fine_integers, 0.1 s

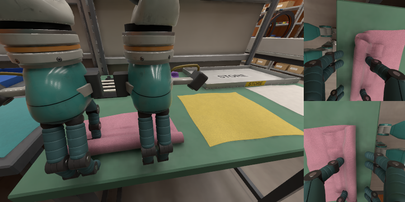R 339 -31 28, -1 0 -100, -100 -4 1, 45, tips 0 -31 145, 12 30 146, -12 30 146. L 335 75 29, -1 0 -100, 100 5 -1, 47, tips 0 33 145, 12 -31 147, -12 -31 146. Base. Head -9 31. Camera 197 -13 201, 84 -13 -52, -15 -99 0
33898,-3105,2764,22636,-21695,-113,4450,0,-3130,14541,1152,3022,14646,-1151,3039,14633,33511,7526,2885,-21564,-22688,85,4664,0,3269,14548,1151,-3102,14673,-1152,-3108,14647,0,0,0,-1491,5485

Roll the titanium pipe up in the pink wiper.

33814,-3148,2981,22636,-21687,-115,3698,0,-2815,14473,1152,2781,14631,-1152,2817,14618,33421,7553,3069,-21558,-22685,90,3829,0,2622,14437,1152,-2618,14623,-1152,-2624,14591,-13,-11,1,-1490,5480
